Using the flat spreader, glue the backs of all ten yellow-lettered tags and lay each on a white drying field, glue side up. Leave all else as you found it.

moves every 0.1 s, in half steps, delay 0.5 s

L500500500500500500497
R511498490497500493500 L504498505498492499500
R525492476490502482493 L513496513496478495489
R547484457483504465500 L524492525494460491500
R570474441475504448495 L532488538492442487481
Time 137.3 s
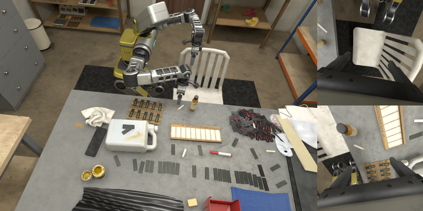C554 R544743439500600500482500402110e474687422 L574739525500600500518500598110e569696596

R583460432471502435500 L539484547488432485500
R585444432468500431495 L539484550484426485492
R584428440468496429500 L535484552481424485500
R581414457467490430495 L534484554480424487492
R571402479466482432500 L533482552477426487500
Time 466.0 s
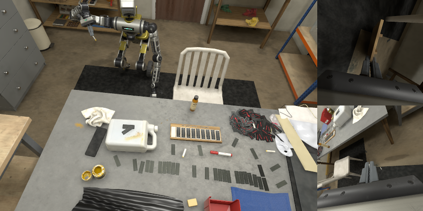C554 R380740588527570433408539503001e325746666 L508930555500566425499425434006e513839643

L481478488494506500500
L476480496494506502500
L484486499
hold
hold
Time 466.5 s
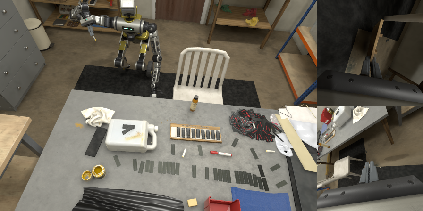C554 R380740588527570433408539503001e325746666 L507928552500565424499424435006e514839642

hold
B504500496
B515500483
L498498500 B530499466
R498502500 L496498500 B544498451
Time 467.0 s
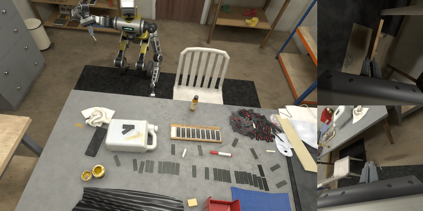C554 R380740588527570433408539503001e325746666 L503925551497563422497422437006e516839643

L496498500 B553497442
R498500500 B557497437
L498498500498502498500 B555497438
B548498446
B536498458
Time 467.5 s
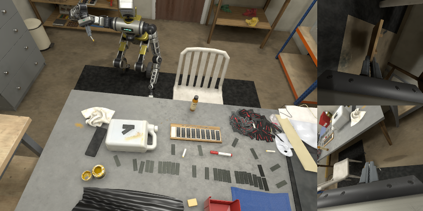C554 R376740586524570432408539507001e322746666 L498925545494563422495422437006e512839634

B522499474
L504498501 B509500491
R504500499 B509500502
R502500500 B521500507
L500496498500498500500 B536500509
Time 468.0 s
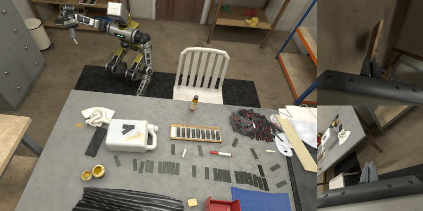C554 R342740576508570429412539528001e311746666 L450925507475563426478422441006e488839592

B548501511
B556501513
B560501514
B560500513
B555500512
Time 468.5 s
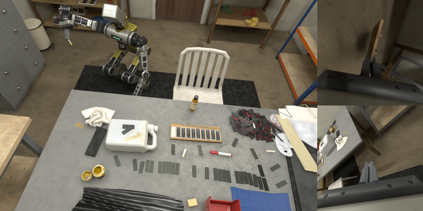C554 R335740571505569428413539532001e306746662 L440925498473563427476422442006e481839582

B548501511
L500498502498500502500 B537501509
B524500506
B510500503
B505500508
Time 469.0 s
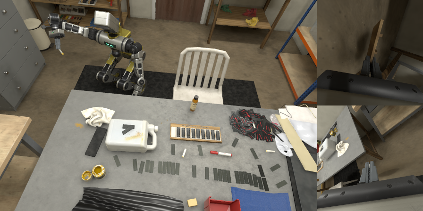C554 R327740543508570429412539528001e293746629 L436925474477563426479422440006e471839557

B508500521
R502500498 B517500537
L502498500 B524501551
B530502561
R500500498 L502498500 B533502567
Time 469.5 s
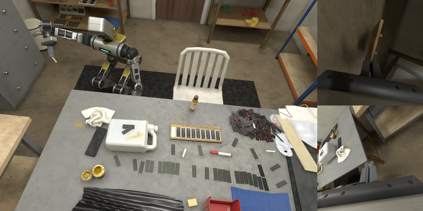C554 R321741521511570429411539525001e286746609 L432925456479563425482422440006e466839543

B533502569
B531502567
B528502560
B524501550
R500500502 B518500537
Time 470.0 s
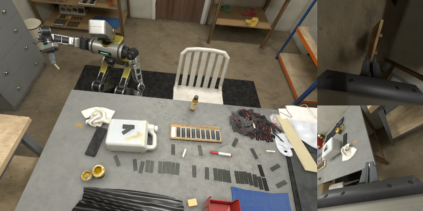C554 R333740499521570431408539511001e285746581 L453925452490563423491422438006e473839543

L498496500 B510500522
hold
R497498503 L496496499
hold
R500500500 L498498499
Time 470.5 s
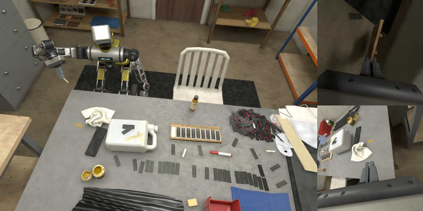C554 R357740468537570438408539489001e291746536 L485925451509563423506422437006e483839544

hold
hold
hold
L501504513500502500500
L503510526
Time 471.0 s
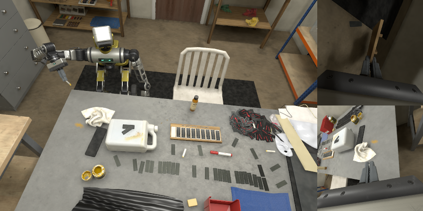C554 R361740464539570440409539486001e292746530 L489925451512563423508422438006e484839544

L505512533500504500500
L504512532500504500500
L504512532502504501500
L504512532
L503512526500502500500
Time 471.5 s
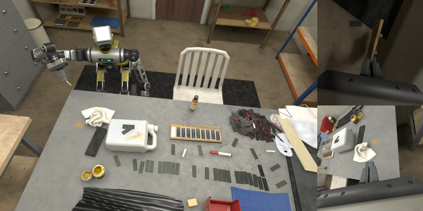C554 R361740464539570440409539486001e292746530 L489925452511563423508422438006e484839545

L501512519502502501500
L501510511
L501508504
L500506500
L500508500
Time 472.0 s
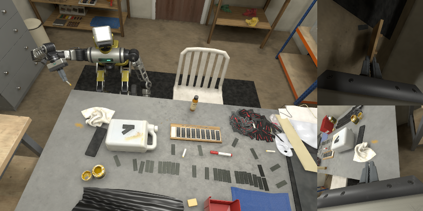C554 R361740464539570440409539486001e292746530 L490929461508564424507423436006e487840551

hold
hold
hold
B495500500
B483500500
